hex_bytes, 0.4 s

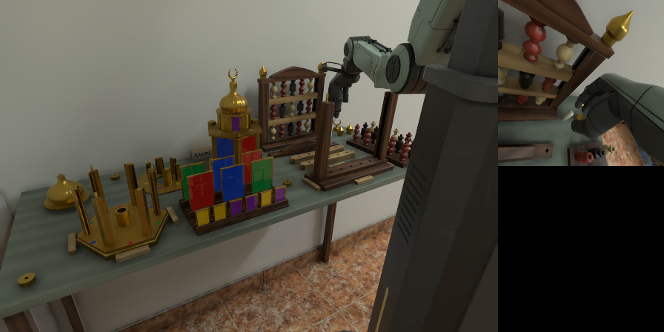R 322 309 1116, 0 100 -1, 4 1 100, 27, tips 19 33 149, 30 79 150, 8 80 150, -13 49 79. Base. Camera 423, 0 43 90, 100 1 0

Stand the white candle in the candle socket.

81C8CE855800800800C21800800800800800800800800800800800800800800800
